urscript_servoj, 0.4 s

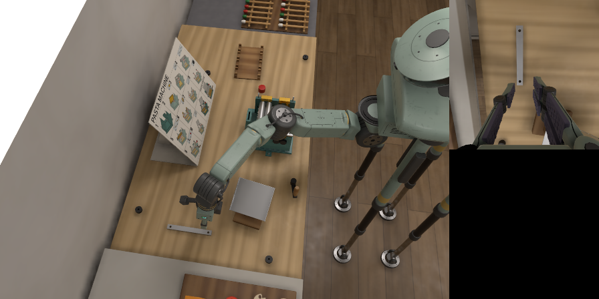R joints -12 108 -92 53 -80 97 65, 759 410 101, 10 -1 -99, -1 -100 1, 34. Torso joints 549. Base. Camera 583 918 1387, 10 -52 -85, -99 -16 -2
servoj([-0.2034, 1.8851, -1.6047, 0.9204, -1.3974, 1.6945, 1.1341])
rq_move(182)
set_torso([0.549])
set_base([0.000, 0.000, 0.0000])

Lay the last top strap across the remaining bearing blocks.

servoj([-0.2287, 1.8289, -1.6380, 0.9002, -1.4365, 1.6287, 1.1315])
set_base([0.000, 0.000, -0.0001])
